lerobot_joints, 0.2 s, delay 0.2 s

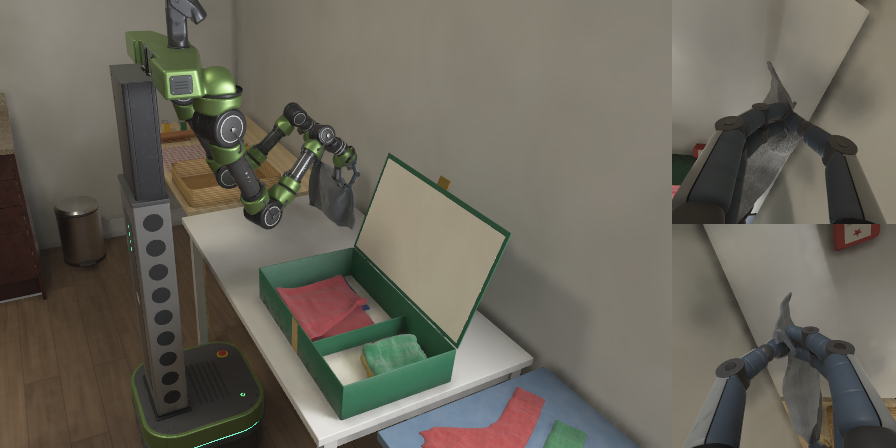R joints -20 20 114 -22 -86 -158, 606 -85 282, 20 -1 -98, -97 16 -19, 1, tips 0 -5 145, 12 10 148, -12 15 144. L joints -7 18 117 -15 -87 -162, 606 187 280, 18 -1 -98, 95 27 17, 0, tips 0 9 145, 12 -6 146, -12 -6 146. Torso joints 678. Base. Camera -389 -1829 1185, 42 77 -47, 89 -46 5
{"right_j1.pos": -19.9, "right_j2.pos": 19.8, "right_j3.pos": 113.8, "right_j4.pos": -21.6, "right_j5.pos": -86.1, "right_j6.pos": -158.1, "right_grip.pos": 1, "right_thumb_x.pos": 0.0, "right_thumb_y.pos": -5.4, "right_thumb_z.pos": 145.4, "right_index_x.pos": 11.5, "right_index_y.pos": 9.6, "right_index_z.pos": 147.6, "right_middle_x.pos": -11.5, "right_middle_y.pos": 15.5, "right_middle_z.pos": 144.1, "left_j1.pos": -7.0, "left_j2.pos": 17.6, "left_j3.pos": 117.3, "left_j4.pos": -14.7, "left_j5.pos": -86.5, "left_j6.pos": -161.9, "left_grip.pos": 0, "left_thumb_x.pos": 0.0, "left_thumb_y.pos": 8.9, "left_thumb_z.pos": 144.8, "left_index_x.pos": 11.5, "left_index_y.pos": -5.9, "left_index_z.pos": 145.9, "left_middle_x.pos": -11.5, "left_middle_y.pos": -6.0, "left_middle_z.pos": 146.0, "t1.pos": 677.7, "forward.pos": 0.0, "left.pos": 0.0, "turn_left.pos": 0.0}

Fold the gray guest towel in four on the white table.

{"right_j1.pos": -20.7, "right_j2.pos": 22.0, "right_j3.pos": 117.6, "right_j4.pos": -23.8, "right_j5.pos": -90.3, "right_j6.pos": -158.8, "right_grip.pos": 0, "right_thumb_x.pos": 0.0, "right_thumb_y.pos": 24.4, "right_thumb_z.pos": 125.9, "right_index_x.pos": 11.5, "right_index_y.pos": -17.5, "right_index_z.pos": 133.5, "right_middle_x.pos": -11.5, "right_middle_y.pos": -0.8, "right_middle_z.pos": 137.4, "left_j1.pos": -7.3, "left_j2.pos": 20.1, "left_j3.pos": 120.8, "left_j4.pos": -14.9, "left_j5.pos": -89.9, "left_j6.pos": -163.2, "left_grip.pos": 0, "left_thumb_x.pos": 0.0, "left_thumb_y.pos": -19.8, "left_thumb_z.pos": 126.7, "left_index_x.pos": 11.5, "left_index_y.pos": 16.1, "left_index_z.pos": 134.0, "left_middle_x.pos": -11.5, "left_middle_y.pos": 16.8, "left_middle_z.pos": 133.7, "t1.pos": 677.7, "forward.pos": 0.0, "left.pos": 0.0, "turn_left.pos": 0.0}
